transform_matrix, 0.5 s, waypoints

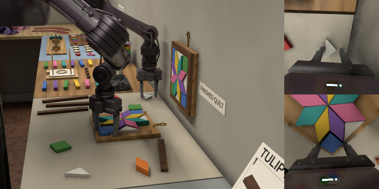R 308 -78 34, 0 0 -100, 72 -69 0, 76. L 558 308 21, 0 0 -100, 100 -7 0, 54. Base. Camera 151 -1359 600, 21 92 -32, 98 -22 1
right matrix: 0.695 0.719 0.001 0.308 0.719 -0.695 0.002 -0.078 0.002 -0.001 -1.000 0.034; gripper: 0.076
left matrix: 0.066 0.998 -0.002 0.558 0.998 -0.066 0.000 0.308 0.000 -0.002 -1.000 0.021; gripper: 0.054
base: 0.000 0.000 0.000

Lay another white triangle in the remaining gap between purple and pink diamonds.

right matrix: 0.696 0.718 0.004 0.308 0.718 -0.696 0.002 -0.079 0.004 0.001 -1.000 0.033; gripper: 0.091
left matrix: 0.065 0.998 -0.003 0.559 0.998 -0.065 -0.001 0.307 -0.001 -0.002 -1.000 0.016; gripper: 0.032
